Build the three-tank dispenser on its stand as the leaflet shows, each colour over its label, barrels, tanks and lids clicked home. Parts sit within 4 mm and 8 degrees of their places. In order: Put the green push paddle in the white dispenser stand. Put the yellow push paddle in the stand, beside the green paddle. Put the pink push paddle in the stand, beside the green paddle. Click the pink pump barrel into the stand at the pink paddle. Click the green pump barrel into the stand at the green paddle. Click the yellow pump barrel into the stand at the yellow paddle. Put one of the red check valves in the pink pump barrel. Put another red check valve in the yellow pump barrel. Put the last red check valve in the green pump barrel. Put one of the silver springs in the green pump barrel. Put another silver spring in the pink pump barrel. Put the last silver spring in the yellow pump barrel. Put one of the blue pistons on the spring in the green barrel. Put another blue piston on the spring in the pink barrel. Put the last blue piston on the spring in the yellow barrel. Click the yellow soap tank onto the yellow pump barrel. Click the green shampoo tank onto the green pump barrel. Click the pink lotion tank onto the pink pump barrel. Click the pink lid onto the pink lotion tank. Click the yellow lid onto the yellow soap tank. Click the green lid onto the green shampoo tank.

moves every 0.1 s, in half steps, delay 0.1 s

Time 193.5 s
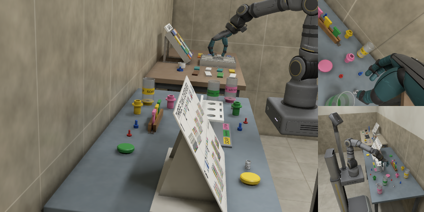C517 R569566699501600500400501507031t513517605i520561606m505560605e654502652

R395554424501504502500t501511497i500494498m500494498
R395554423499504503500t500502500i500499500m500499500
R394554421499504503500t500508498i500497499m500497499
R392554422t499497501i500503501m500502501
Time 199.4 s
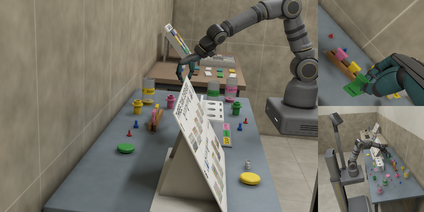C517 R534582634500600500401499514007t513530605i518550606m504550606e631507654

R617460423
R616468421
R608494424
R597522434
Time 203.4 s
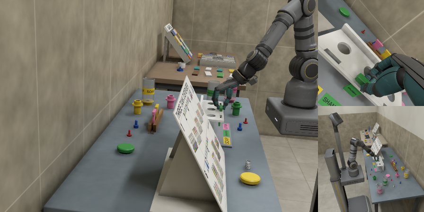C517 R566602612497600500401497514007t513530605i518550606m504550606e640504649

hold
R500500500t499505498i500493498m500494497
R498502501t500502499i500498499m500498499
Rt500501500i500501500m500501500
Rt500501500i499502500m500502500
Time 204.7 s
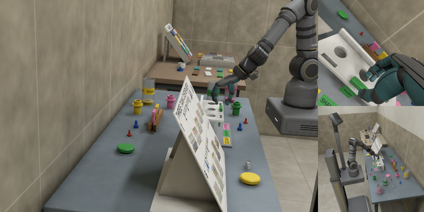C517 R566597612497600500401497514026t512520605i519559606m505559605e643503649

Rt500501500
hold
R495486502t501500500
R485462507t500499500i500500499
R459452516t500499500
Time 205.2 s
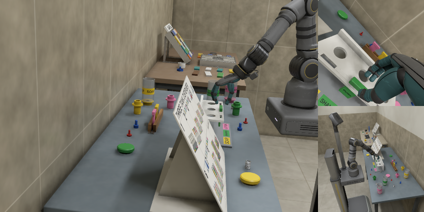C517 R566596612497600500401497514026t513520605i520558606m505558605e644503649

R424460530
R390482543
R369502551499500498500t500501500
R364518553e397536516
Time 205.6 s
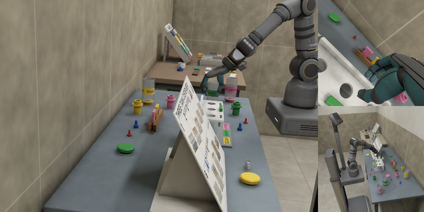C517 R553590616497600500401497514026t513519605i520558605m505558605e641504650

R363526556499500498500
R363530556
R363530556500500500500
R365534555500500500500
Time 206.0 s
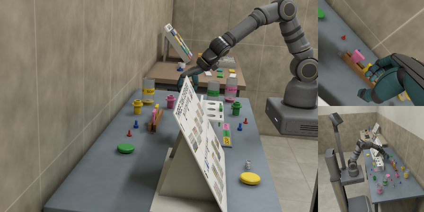C517 R531594625499600500401499514025t513520605i520558605m505558605e623511653

R366538552
R381548547500500500500
R409556537
R443550524
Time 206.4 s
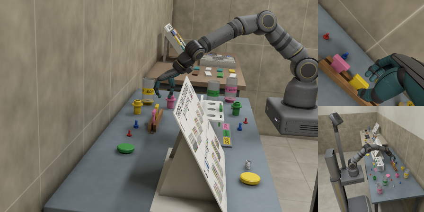C517 R509601633501600500401501514025t513520605i520558605m505558605e607525656

R471532513501500502500
hold
hold
hold
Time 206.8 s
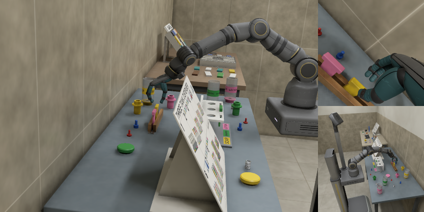C517 R504606635500600500401500514025t513520605i520558605m505558605e601532657

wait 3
R502498499
hold
R502498499
hold
hold
R500512500
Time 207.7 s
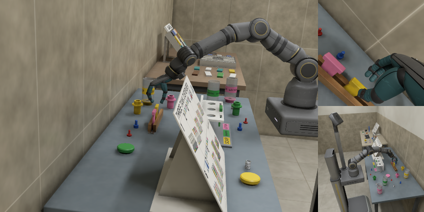C517 R504606635500600500401500514025t513520605i520558605m505558605e601532656

R500526500
R501532502
R501526502
R501516502
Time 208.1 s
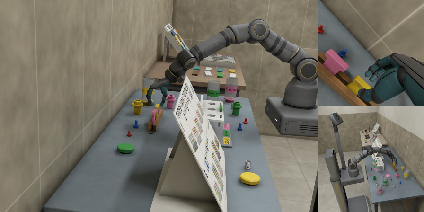C517 R504610635500600500401500514025t513520605i520558605m505558605e600533656

hold
hold
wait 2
Rt500509500i499495500m498495501
Rm498494500
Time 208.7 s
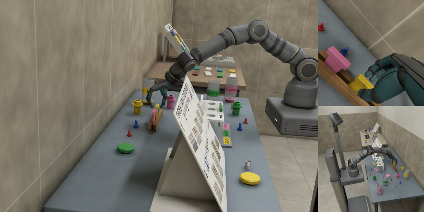C517 R504611635500600500401500514025t513520605i520558605m505558605e600534656

Rt501510499m499493499
Rt501510499i499495500m500492498
Rt501508499i499495500m500492498
Rt501511498i499495500m500492498
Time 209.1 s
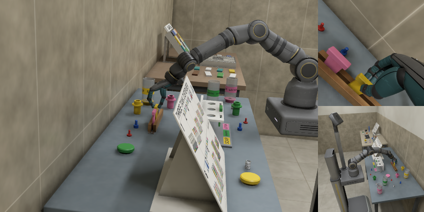C517 R504611635500600500401500514010t513530604i519553605m503552605e600534656

Rt501515496i499495500
Rt501516495i499494499
Rt501517494i499493498
Rt500517494
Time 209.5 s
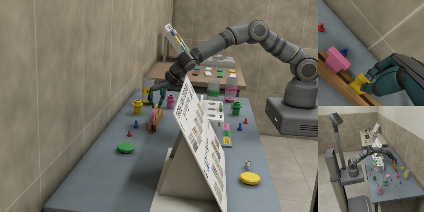C517 R504611635500600500401500514007t513531605i518551606m503551606e600534656

Ri500493498
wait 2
R501468502
R502434499
R516398491
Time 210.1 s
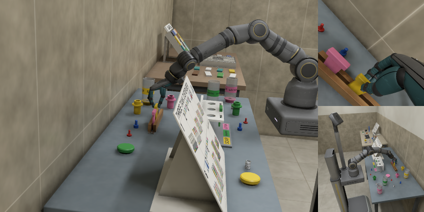C517 R504609635500600500401500514007t513532605i518551606m503551606e600534656

R535386475e543442507
R563398454
R587418436
R604438424
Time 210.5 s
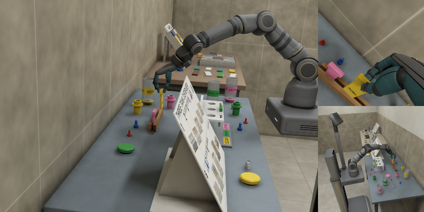C517 R511592630499600500401499514007t513532605i518552606m503551606e607525657

R611448421
R614452417
R614454417
R614454417
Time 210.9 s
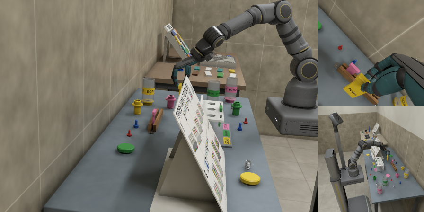C517 R529583617499600500401499514007t513532605i518552606m503551606e619513653

R614454417
R614458417
R614466417
R608492423
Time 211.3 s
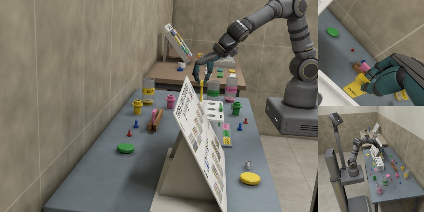C517 R547576603499600500401499514007t513532605i518552606m503551606e632507649

R596520430
R566552452
R539566474
R516554491
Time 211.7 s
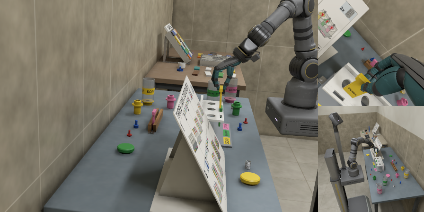C517 R562579592499600500401499514007t513532605i518552606m503551606e638505647

hold
hold
hold
hold
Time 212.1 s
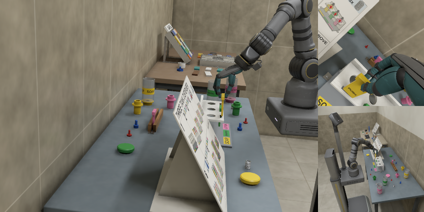C517 R563585592500600500401500514007t513532605i518552606m503551606e636506645

hold
hold
hold
R497500503
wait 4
R503500501499494507500
R504500500499490512500
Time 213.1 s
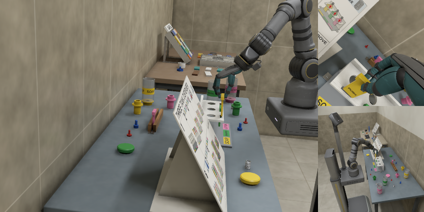C517 R563585592500600500401500514007t513532605i518552606m503551606e636506646

R506500499499492512500
hold
hold
hold
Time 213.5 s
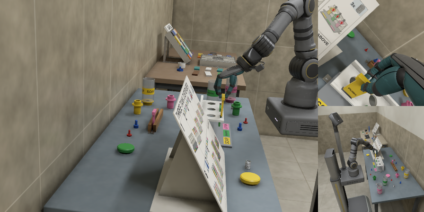C517 R564585592494600499401494510007t513532605i518552606m503551606e638505646

hold
R499502503
R498504501
R496508502
R498510501
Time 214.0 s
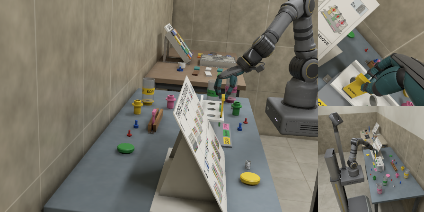C517 R564585591494600499401494510007t513532605i518552606m503551606e638505646

R499510503
R499510503
R499508503
hold
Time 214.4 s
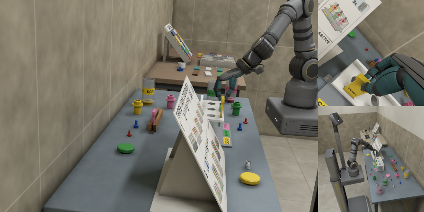C517 R564587591494600499401494510007t513532605i518552606m503551606e637505645

hold
hold
R499524503
R499548503
R499566503
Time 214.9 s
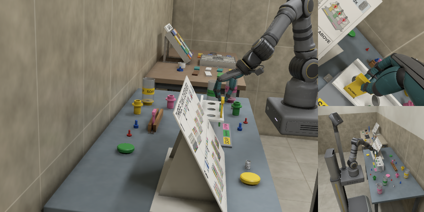C517 R564588591494600499401494510007t513532605i518552606m503551606e637506645

R500566500
R501552502
R501536502
R499518503
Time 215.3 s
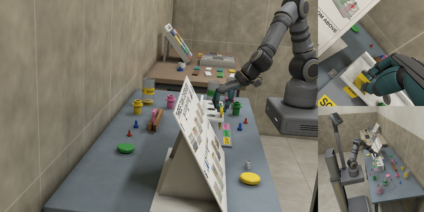C517 R564599591494600500401494510007t513532605i518552606m503551606e632508643

hold
hold
hold
Rt499504499i500494499m500494498
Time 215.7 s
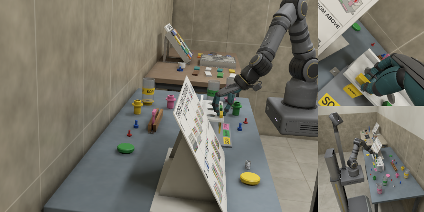C517 R564601592494600499401494510007t513532605i518552606m503551606e631509642

R498500501t500501499i500498499m500498499
Rt500500499i500501500m500501500
Rt500500499i500502500m500502500
R501500502i499503500m500503500
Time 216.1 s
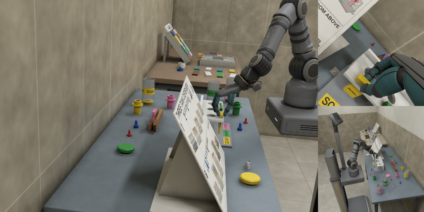C517 R563602591494600499401494510010t513529605i518552606m503552606e630509642

R501496502t500498500i499503500m500503500
R501480502t500494500i500505500m500505500
R499462503t500490500i501507499m501508499
R499464503t500492500i502504499m502504499
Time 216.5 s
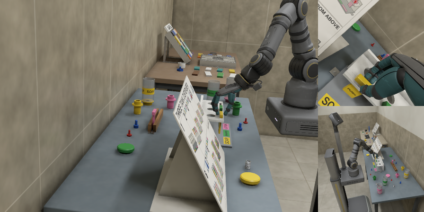C517 R564600591494600499401494510018t513526605i518556606m503556606e631509642

Ri502501499m502501499
Rt500499500
Rm501499500
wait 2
R489480505
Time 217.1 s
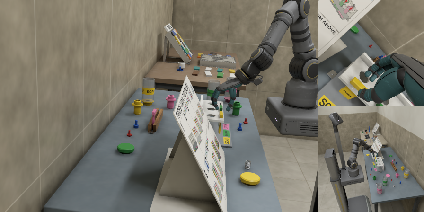C517 R564596592494600499401494510026t512520605i520559605m505559605e633507643

R475464512
R442460526499500498500
R413468540499502498500e466510518
R389484550501502497500
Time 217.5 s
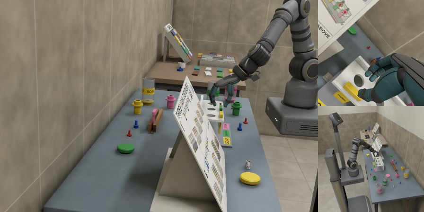C517 R560592593494600499401494510026t512520605i520559605m505559605e633507644

R379496553501502497500
R378504555501502497500
R378508555499502498500
R378508555499502498500
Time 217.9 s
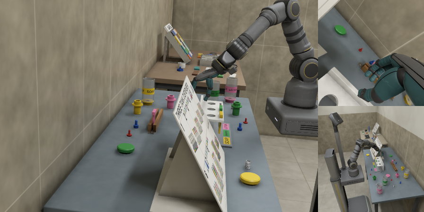C517 R541591601497600500401497511026t512520605i520559605m505559605e623511647

R375510554499502498500
R375514554499504498500
R379520553
R387536551499502498500
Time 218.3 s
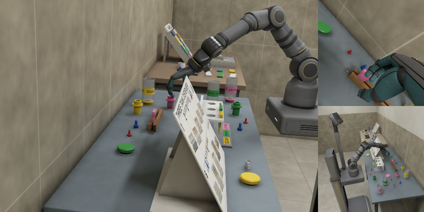C517 R521592609499600500401499512026t512520605i520559605m505559605e611521649

R400552545
R429566532500502500500
R458568519
R484548507
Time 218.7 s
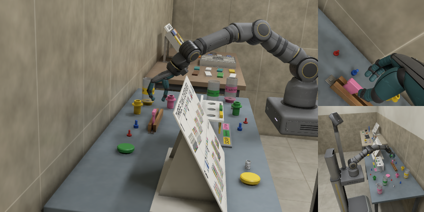C517 R504600617500600500401500513026t512520605i520559605m505559605e600535649

R495526502500500500500
hold
hold
hold
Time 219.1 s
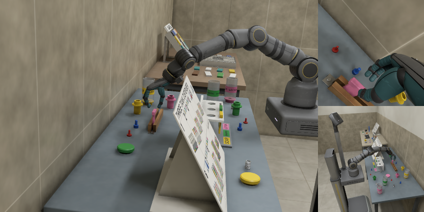C517 R502606618500600500401500514026t512520605i520559605m505559605e597540648

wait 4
R503498501
hold
hold
hold
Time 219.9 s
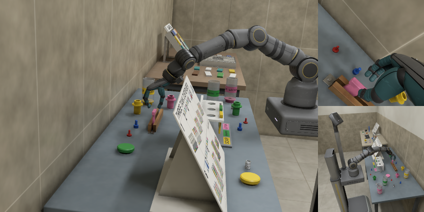C517 R502606618500600500401500514026t512520605i520559605m505559605e598539648

R500512500
R501524502
R501530502e495512502
R501526502e495512504
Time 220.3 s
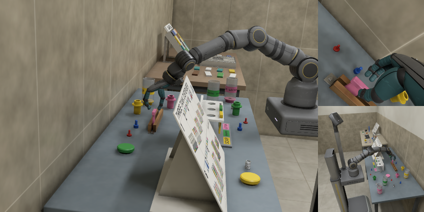C517 R502608618500600500401500514026t512520605i520559605m505559605e597540648

hold
hold
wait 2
Rt501510500i498495501m498495501
Rm498494500
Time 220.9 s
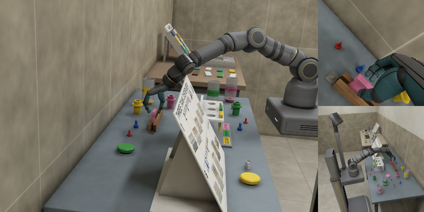C517 R502611618500600500401500514026t512520605i520559605m505559605e597541649

Rt501511499m498493499
Rt501510499i499492499m500492498
Rt501507499i500492498m500492498
Rt501511497i500491498m500492498
